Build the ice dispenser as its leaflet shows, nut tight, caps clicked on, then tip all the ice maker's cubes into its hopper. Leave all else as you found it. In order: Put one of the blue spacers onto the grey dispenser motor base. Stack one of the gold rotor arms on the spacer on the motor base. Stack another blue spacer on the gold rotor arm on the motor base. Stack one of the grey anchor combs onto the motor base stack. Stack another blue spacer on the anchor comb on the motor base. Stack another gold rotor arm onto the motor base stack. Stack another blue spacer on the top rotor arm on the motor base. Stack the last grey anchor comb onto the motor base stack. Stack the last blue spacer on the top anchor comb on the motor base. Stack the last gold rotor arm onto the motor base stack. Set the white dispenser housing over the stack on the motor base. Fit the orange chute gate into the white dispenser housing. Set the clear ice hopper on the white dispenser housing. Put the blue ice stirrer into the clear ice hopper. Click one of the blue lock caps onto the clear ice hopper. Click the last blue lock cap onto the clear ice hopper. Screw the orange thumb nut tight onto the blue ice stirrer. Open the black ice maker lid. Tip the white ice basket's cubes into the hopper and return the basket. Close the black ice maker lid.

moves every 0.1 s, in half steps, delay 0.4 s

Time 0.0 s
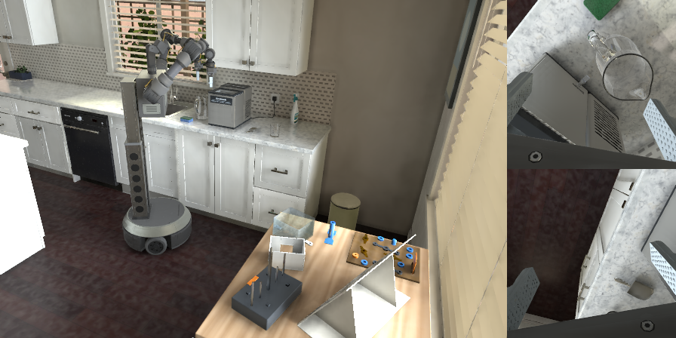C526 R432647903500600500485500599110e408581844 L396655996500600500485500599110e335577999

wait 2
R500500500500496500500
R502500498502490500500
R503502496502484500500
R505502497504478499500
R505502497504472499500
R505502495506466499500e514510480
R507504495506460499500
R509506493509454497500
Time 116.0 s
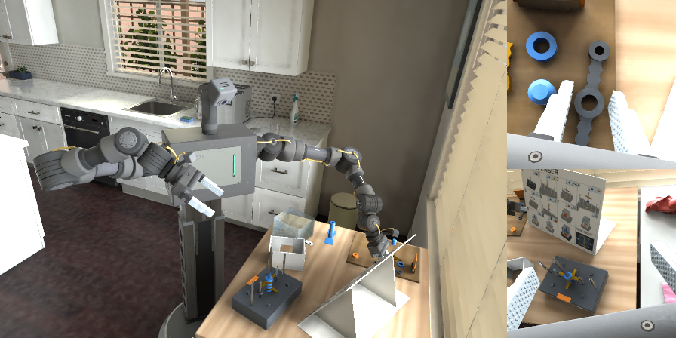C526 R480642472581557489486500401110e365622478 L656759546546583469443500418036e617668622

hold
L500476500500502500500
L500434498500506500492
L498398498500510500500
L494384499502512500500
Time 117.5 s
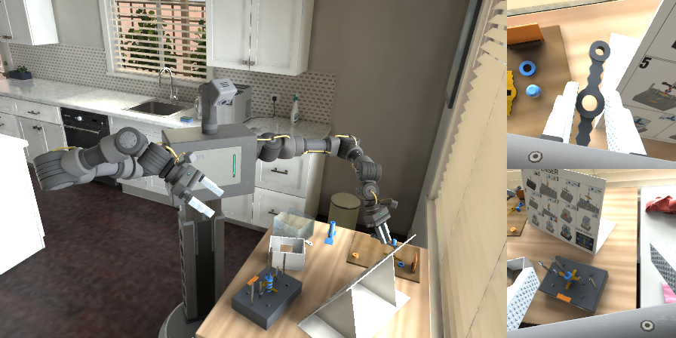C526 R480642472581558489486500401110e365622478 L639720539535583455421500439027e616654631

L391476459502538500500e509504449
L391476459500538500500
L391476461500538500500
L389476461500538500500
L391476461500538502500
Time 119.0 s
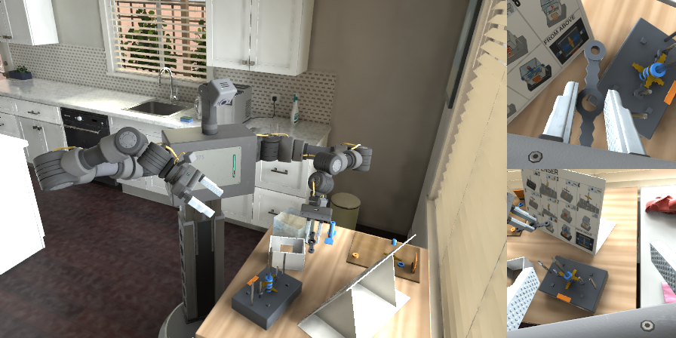C526 R480641472581557489486500401110e365622478 L558702510483583447405501532027e616650586

L456488486500516500500
L488496498500504500500
hold
L504500503
hold
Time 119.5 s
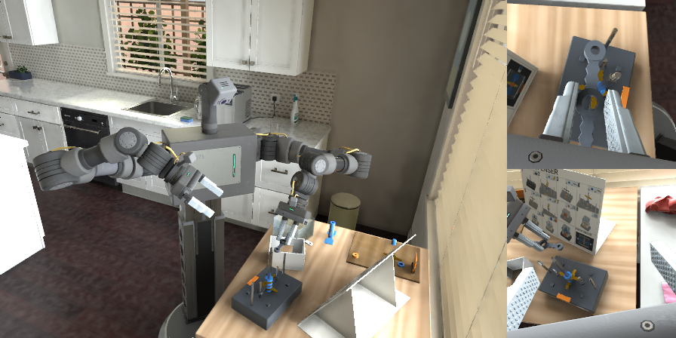C526 R480642472581558489486500401110e365622478 L532696502467583455420500560027e607647562

hold
hold
L500500498
hold
hold
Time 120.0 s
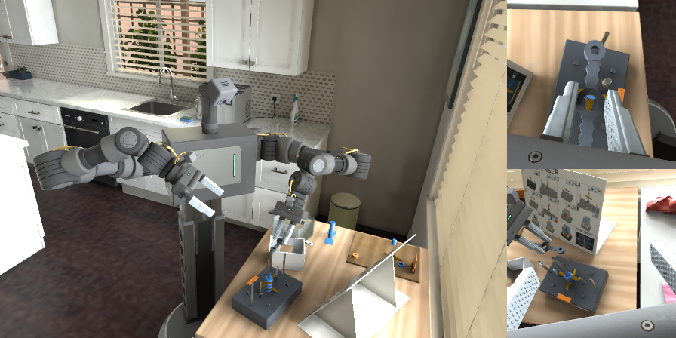C526 R480642472581558489486500401110e365622478 L531696501466583456421500561027e606646561

hold
hold
L483504495500506500500
L467508492500510500500
L459512489500512500500
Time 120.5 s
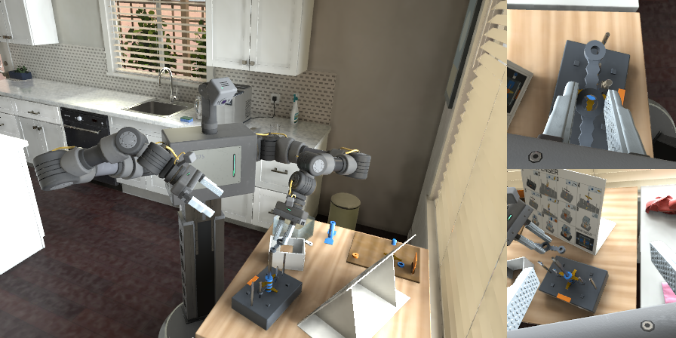C526 R480642472581558489486500401110e365622478 L531696501466583456421500561027e606646561

L464512488500512500500
L477516492
L490520498
L500522502
L502526502
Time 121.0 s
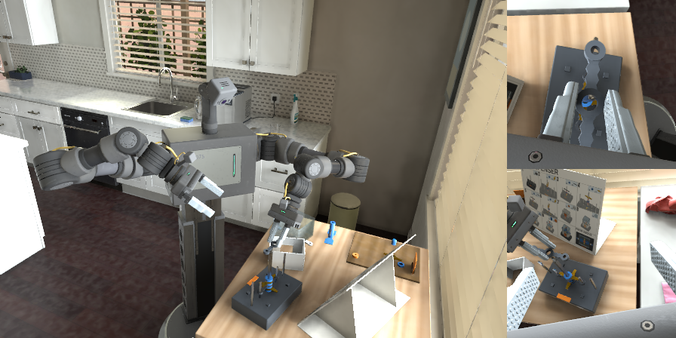C526 R480642472581558489486500401110e365622478 L525698499463583458425500566027e603648557

L502526500
L500532500
L498544500
L500558500
L500566500
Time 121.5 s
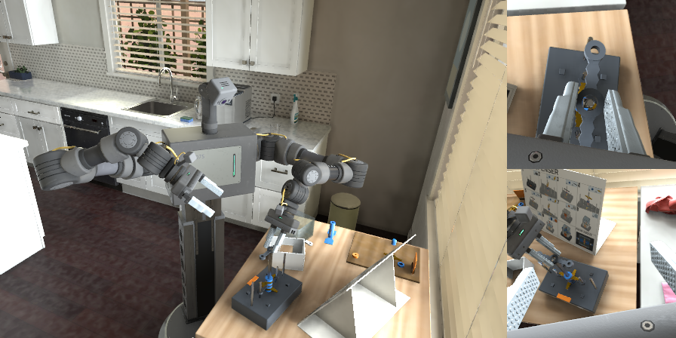C526 R480642472581558489486500401110e365622478 L523703499462583459427500568027e602652554

L500568500e502546511
L500568502
L500564500
L500540502
hold
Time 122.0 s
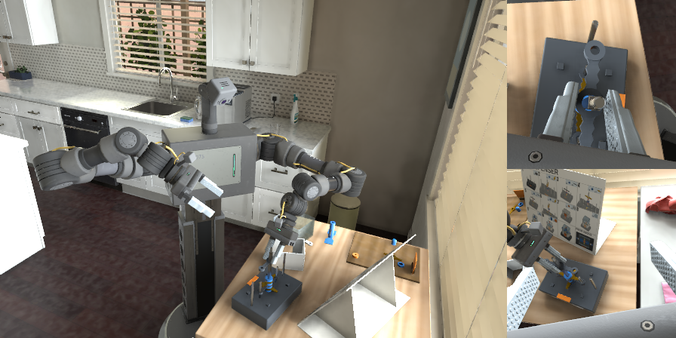C526 R480642472581558489486500401110e365622478 L522716498462583459427500568027e602661556

hold
L500500500
hold
hold
L500506500
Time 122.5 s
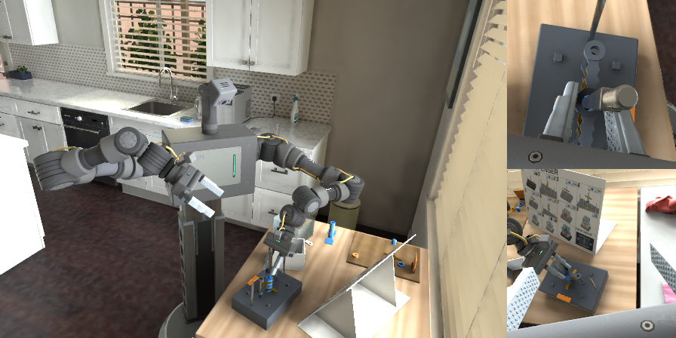C526 R480642472581558489486500401110e365622478 L523727499462583459427500568027e602670558

L500510500500502502500
L500516500
L500518500
L500518500
L500516500
L500514500
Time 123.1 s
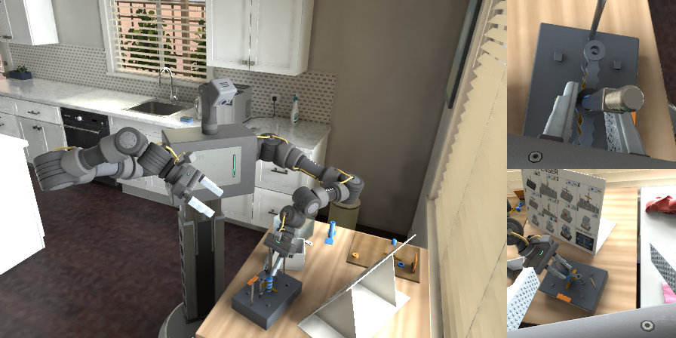C526 R480642472581558489486500401110e365622478 L523728498462583459427500568027e602671558

L500512500
hold
L500502500500500500510
L500502500500500498509
hold
